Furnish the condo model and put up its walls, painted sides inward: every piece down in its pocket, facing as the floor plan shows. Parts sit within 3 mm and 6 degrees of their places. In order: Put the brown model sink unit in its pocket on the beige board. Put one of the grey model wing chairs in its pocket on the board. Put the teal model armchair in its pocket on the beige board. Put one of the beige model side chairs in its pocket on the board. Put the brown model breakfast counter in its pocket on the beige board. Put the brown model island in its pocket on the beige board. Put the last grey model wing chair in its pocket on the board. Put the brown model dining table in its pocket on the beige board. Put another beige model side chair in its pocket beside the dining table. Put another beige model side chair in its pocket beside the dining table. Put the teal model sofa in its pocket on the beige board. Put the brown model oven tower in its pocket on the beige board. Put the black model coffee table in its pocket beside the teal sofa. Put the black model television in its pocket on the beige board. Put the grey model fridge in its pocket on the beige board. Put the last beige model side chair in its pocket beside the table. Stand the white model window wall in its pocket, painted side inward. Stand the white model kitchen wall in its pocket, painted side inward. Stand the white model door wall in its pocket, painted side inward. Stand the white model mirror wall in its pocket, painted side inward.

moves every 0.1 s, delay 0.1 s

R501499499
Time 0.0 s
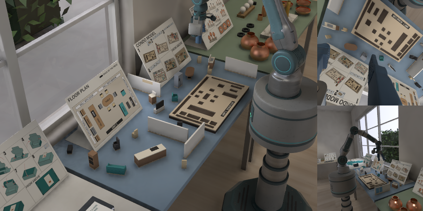C536 R553789795499600500473500404090e616677742

R503496503500496500500
R507491511500489500500
R514489524500480500500
R522491538500472500460
R527496548500467500460
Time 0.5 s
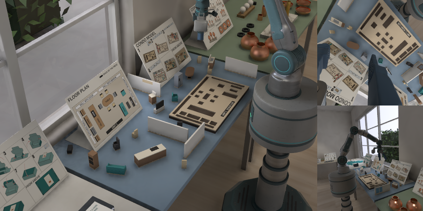C536 R557786803499600500494500400086e618677744

R529501552500464500465
R529505552501462500500
R528508551501461499500
R528513550501462499500
R528519549501462500500
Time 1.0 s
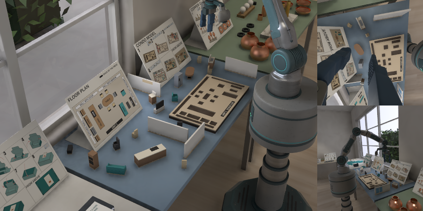C536 R572788830500600499558499419046e620682758

R525527544501464500500
R521535538502467500500
R514536526502474500500
R508530513501483500500
R503518503501492500500
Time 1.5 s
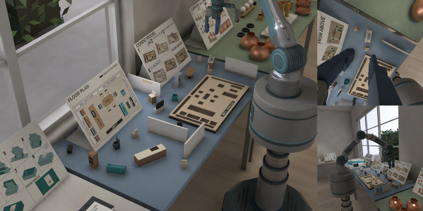C536 R582804850499600499593500464041e620694775

R501507499501497500500
R501500498
hold
hold
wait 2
R501497498
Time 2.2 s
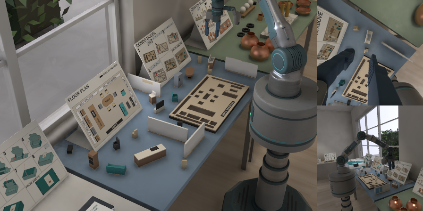C536 R583808851500600500595500468041e620696777

hold
hold
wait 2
R501503498e498506501
R501509498e498513501
R500517499e498520501
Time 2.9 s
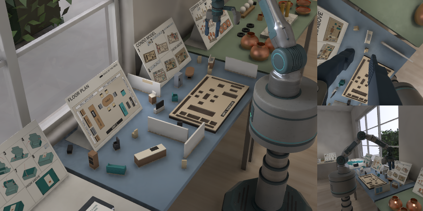C536 R583808851500600500595500468041e620696777

R500522499e498524502
R501526499e498526503
R501524498e498525502
R501522498e498524502
R501518499e499522501
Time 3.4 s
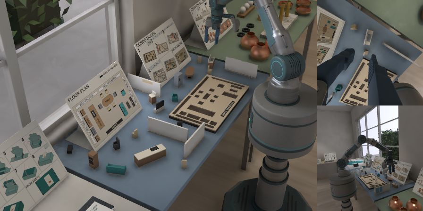C536 R583821851500600500595500468041e620708777

R501518499e499522501
R501519499e499522501
R501519498e499522501
R501518499e499522501
R501518499e499522501
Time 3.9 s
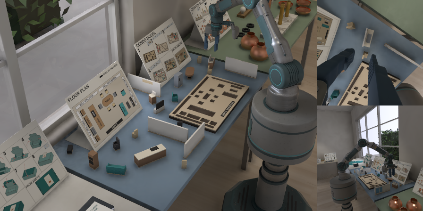C536 R583831851500600500595500468041e620719777

R500519499e498522501
R500516499e499521500
R500510499e500518499
hold
hold
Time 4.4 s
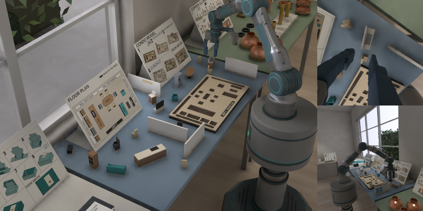C536 R583841851500600500595500468041e620729777

hold
hold
R501499499
R502499503
R505498514501499500500
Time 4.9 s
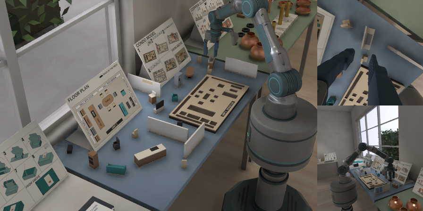C536 R583841851500600500595500468041e620729777

R507501524
R507512525500498500500
R506522519
R504522509501499500500
R501519501
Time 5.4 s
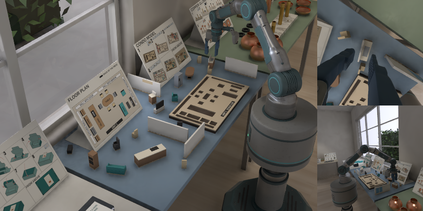C536 R585846861500600499596500470041e620737784

R500523498
R500527499
R500525499
R499517499501500500483
R499508499
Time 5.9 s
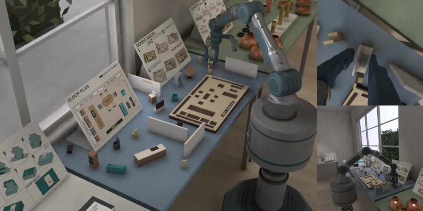C536 R585859862500600500596500471041e618743788

R500501499
R501498499500500500500
R501495499
R500483498500498500494
R499469493500496500500
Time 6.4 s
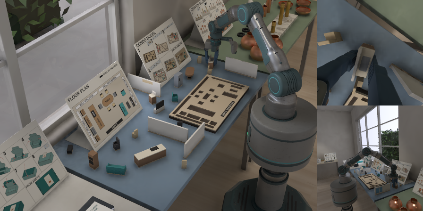C536 R585861862500600501596500471029e618744789

R495455481500492500500
R492450468500488499500
R488453457500486499500
R486462448500485499500
R484470443500485499500
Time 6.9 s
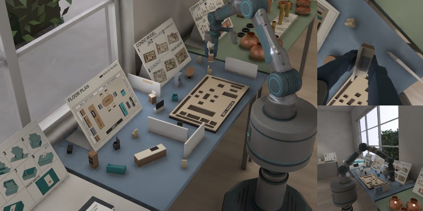C536 R581840850501600502599500487029e619728775

R483475440499484499500
R483480438499484499500
R483484437499484499500
R482488436499483499500
R482491435499483499500
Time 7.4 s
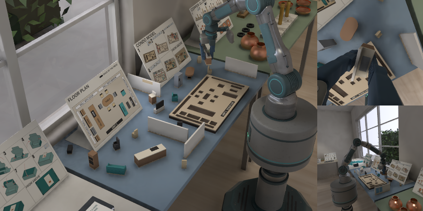C536 R572828819502600503599498516029e620713753

R482494435499483499500
R482496435499483499500
R482499435498483499500
R482501435498483499500
R482504435499483499500
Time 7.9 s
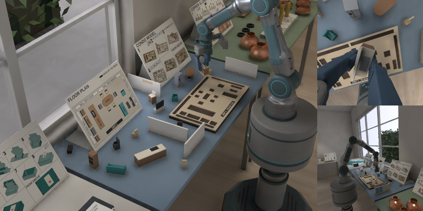C536 R562826785504600504589495545029e621706736

R482507435499483499500
R482511435498484499500
R482515437498484499500
R483520439498484499500
R484527442498485500500
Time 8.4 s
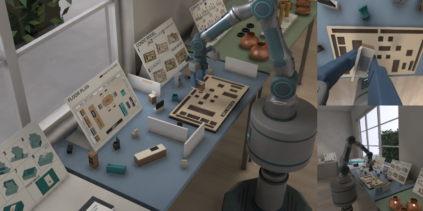C536 R553831752505600505571493570029e618706724

R486536449498485500500
R490542460499487499500
R494539478499491500500
R498530491
R501515499499499501500
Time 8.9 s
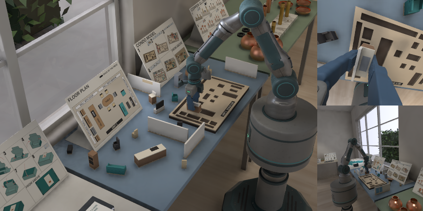C536 R546849729506600505552492585029e602712718

hold
R501499500
hold
hold
hold
R501499501
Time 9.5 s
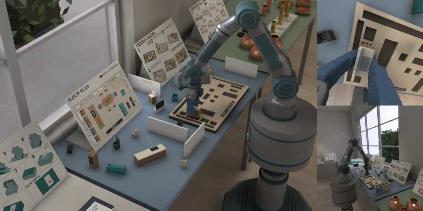C536 R546853729506600504551493586029e600714719

hold
R501499501
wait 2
R502503499
R502506497499500501500
R502506498
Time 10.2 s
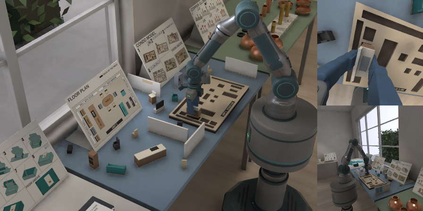C536 R546854729506600504551493586029e599714719

R501503499
R500501500
R500502500
R498502499
R496502499
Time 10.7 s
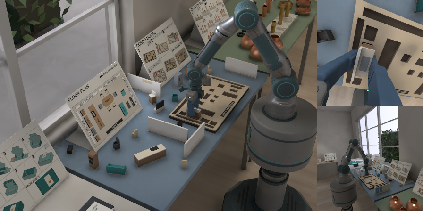C536 R546856729505600504551494586029e598714719

R497503500499500501500
R501503501498500503500
R502502501498500505500
R502503502498500504500
R502502501
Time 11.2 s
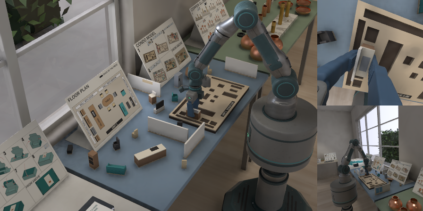C536 R545857728501600501551499586029e598715720

hold
hold
R502502501501500500510
R502502501501500500508
hold
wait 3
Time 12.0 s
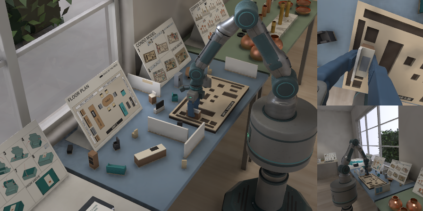C536 R545857729499600499551501586029e599714720

hold
hold
R501497500
R501494501500500500500
R502488501
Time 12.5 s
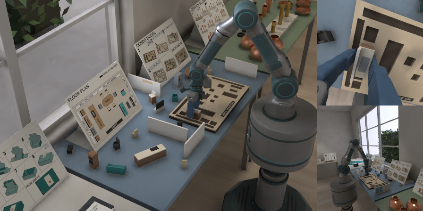C536 R546858729499600500551500586037e598715720

R501480501
R501472500500501500500
R499465499500503500500
R495467491500512500500
R487476479500525500500
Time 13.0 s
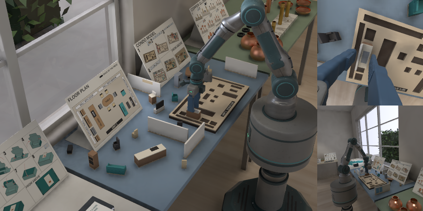C536 R546847729499600500553500585037e607710719

R480488468500535499500
R476496463500540499500
R475503462500541500500
R476509463500541501500
R481515470499536501500
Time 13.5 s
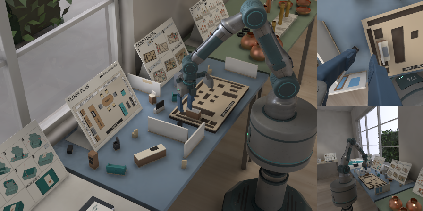C536 R535841713500600501592499539037e604711712

R488519480499527500500
R495515490499516500500
R499507497499507501500
hold
hold
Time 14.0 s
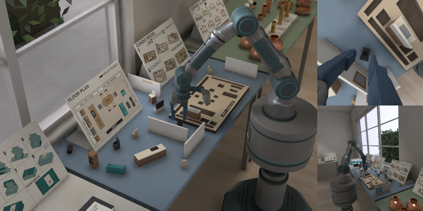C536 R529849704501600501600499497037e595716708

hold
hold
R501506500500501500500
R502514499499502500500
R502524499
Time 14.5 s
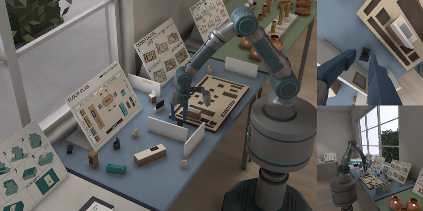C536 R529850704500600500600500496037e595717708

R501528500
R500527501
R500520501500500501484
R500510501
R501502500
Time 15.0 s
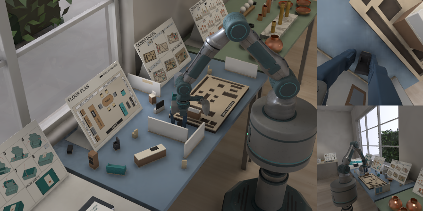C536 R529863703500600500600500495035e587723707

hold
R501497500
R501488501500501500500
R502475503500502499494
R506460509500504499500
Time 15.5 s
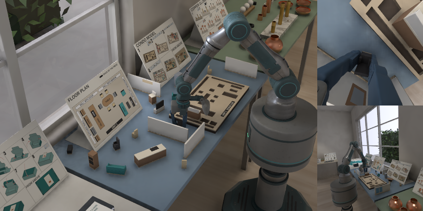C536 R529861704500600500600500494026e587722707

R511451517501507499500
R517452529501509498500
R522459538501510498500
R527470546501511497500
R530479550501512497500
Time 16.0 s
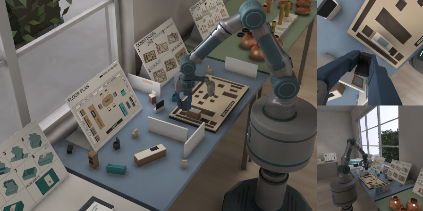C536 R536838717502600500598498480026e604711713

R531489553502512497500
R532497554502512497500
R532508553503512497500
R530518550503511497500
R526531541502510498500
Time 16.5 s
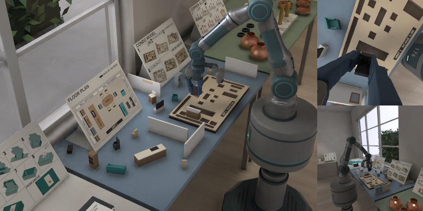C536 R552837744507600501591494459026e614707722

R520540531502509498500
R512538518502506499500
R505530507
R502516500501501500500
hold
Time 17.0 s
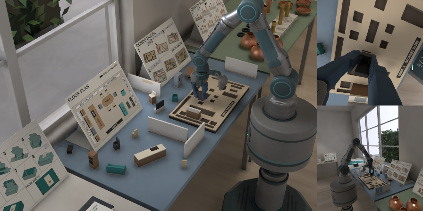C536 R559854755509600502586493449026e605713732

R501499499
hold
R501500500
R501504500
R501507500
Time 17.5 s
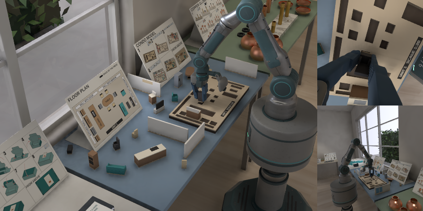C536 R559855755509600502586493449026e604713732

R501507499
R501505499
R500502499
R500501500
R498501499
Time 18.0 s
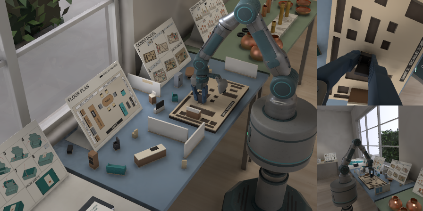C536 R559858755509600502586493449026e602715733

R496501499
R497503499499499503500
R500503499499500505500
R501503500499500507500
R502503500499500506500
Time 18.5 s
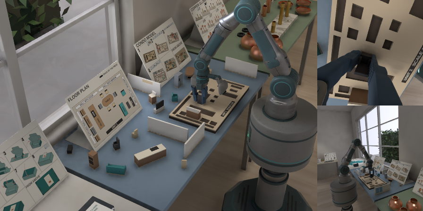C536 R559859755504600501586497449026e602715734

R502502500499500504500
hold
hold
R501501500500500499510
R501501500500500499508
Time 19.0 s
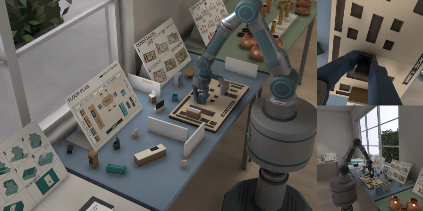C536 R559860755499600500586501449026e604714734

hold
hold
R501498499
R502496499
R502492499
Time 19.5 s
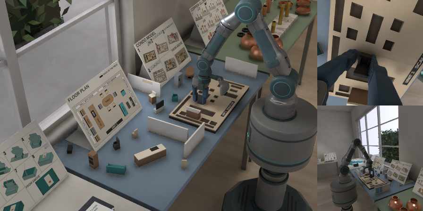C536 R559860755500600500586500449034e603714735

R502483499
R501473499
R501462500
R498457501500499500500
R485465507500494500500
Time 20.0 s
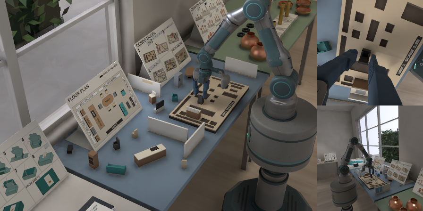C536 R559847755500600500586500449034e611709731

R469478513500488500511
R453492520500483499500
R445503524500480499500
R445515524500479500500
R451524522500480501500
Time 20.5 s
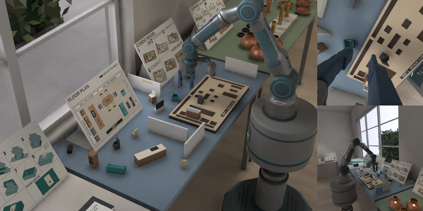C536 R538841764501600500597499474045e605713733

R468528514500485501500
R484527507501491501500
R495516502501496502500
hold
hold
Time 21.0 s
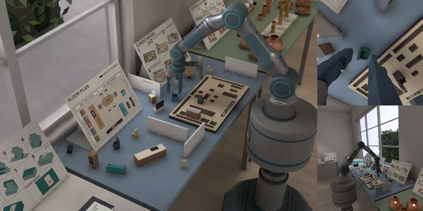C536 R526853770500600500600500494045e590725740

hold
hold
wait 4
R501509498
R501519498
R500526498
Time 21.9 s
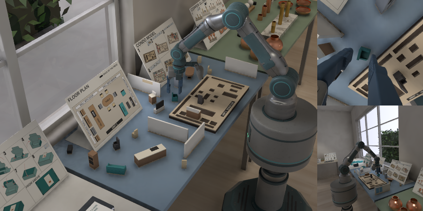C536 R526854770500600500600500494045e590725740

R499524499500500500483
R500515499
R500504500
hold
hold
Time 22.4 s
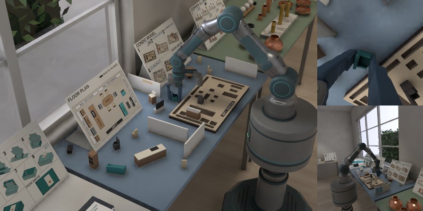C536 R525864770500600500600500494033e585730742

hold
R501497500500500500494
R503487500500501500500
R509475503500503500500
R525468509499506500500
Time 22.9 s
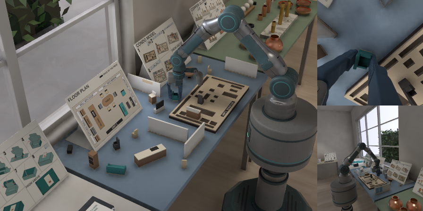C536 R526861770500600500600500493033e586729742

R543469517498509500500
R554475522498510499500
R559482524499511498500
R560489524499512498500
R561494524498512498500
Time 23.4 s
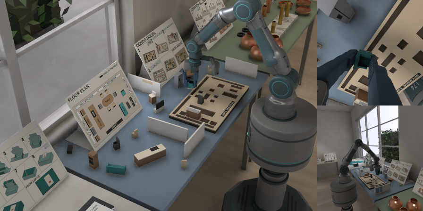C536 R551848780500600497597499475033e604717744

R562498524498511498500
R562501524499511498500
R561506524499511498500
R557511522499511497500
R543515516499509498500
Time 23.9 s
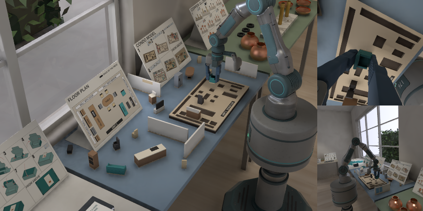C536 R583849793500600493590497456033e620712749

R527517509500506498500
R513511504
R504504501
hold
hold
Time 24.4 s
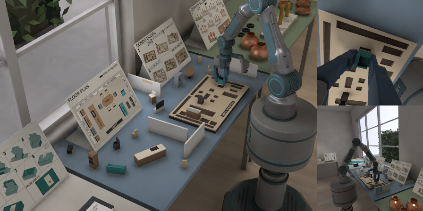C536 R592855797502600493586495450033e623713755

R500503499
R500507499
R500507499
R501504499
R501502499
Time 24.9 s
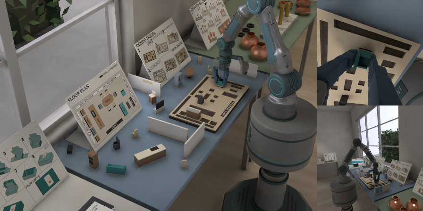C536 R592858797502600493586494450033e621715757

R500501500
R500500502
R499499503501500501500
R500500502502501501500
R500501500504500501500
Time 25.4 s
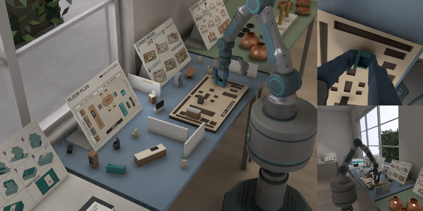C536 R592858798502600493586495450033e621715758

R500503499506500502500
R501503498505500502500
R501501498503500501500
R500499499
hold
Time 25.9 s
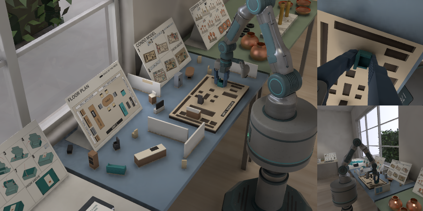C536 R592860797500600500586500449033e621715757

hold
R501499499500500500510
R501499499500500500508
hold
hold
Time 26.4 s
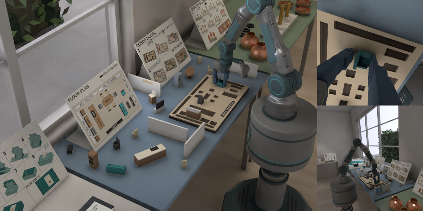C536 R592860797500600500586500449043e621715757

R500498499
R501496498
R502493498
R502484499501501500500
R500473502500503500500
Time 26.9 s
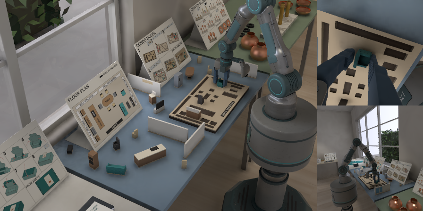C536 R593858797500600500586500449041e622714756

R496460511500506500500
R491453523500510500500
R486455536500514500500
R482463546500516500493
R480473554500517500500
